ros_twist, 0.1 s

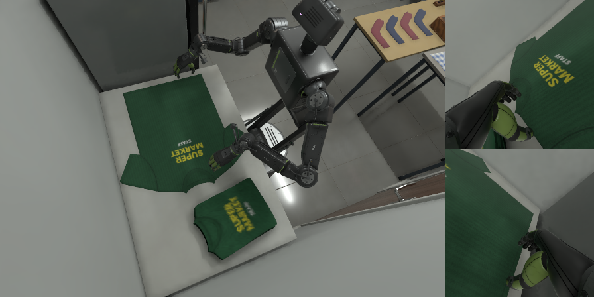R 471 -352 103, -1 1 -100, 100 0 -1, 72, tips 15 4 124, 21 90 125, 4 91 125, -12 91 122, -28 92 108. L 471 220 104, 0 0 -100, -100 0 0, 71, tips 15 -4 124, 21 -90 125, 4 -90 125, -12 -91 122, -28 -92 108. Base. Camera 698 572 1261, -21 -33 -92, -93 36 8

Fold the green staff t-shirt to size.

right_twist: {linear: {x: -0.014, y: -0.028, z: -0.114}, angular: {x: 0.00, y: 0.00, z: 0.00}}
right_gripper: {position: 0.072}
right_thumb: {thumb_x: 0.000, thumb_y: 0.000, thumb_z: 0.000}
right_index: {index_x: 0.000, index_y: 0.000, index_z: 0.000}
right_middle: {middle_x: 0.000, middle_y: 0.000, middle_z: 0.000}
right_ring: {ring_x: 0.000, ring_y: 0.000, ring_z: 0.000}
right_little: {little_x: 0.000, little_y: 0.000, little_z: 0.000}
left_twist: {linear: {x: -0.011, y: 0.001, z: -0.107}, angular: {x: 0.00, y: 0.00, z: 0.00}}
left_gripper: {position: 0.072}
left_thumb: {thumb_x: 0.000, thumb_y: 0.000, thumb_z: 0.000}
left_index: {index_x: 0.000, index_y: 0.000, index_z: 0.000}
left_middle: {middle_x: 0.000, middle_y: 0.000, middle_z: 0.000}
left_ring: {ring_x: 0.000, ring_y: 0.000, ring_z: 0.000}
left_little: {little_x: 0.000, little_y: 0.000, little_z: 0.000}
cmd_vel: {linear: {x: 0.000, y: 0.000}, angular: {z: 0.00}}
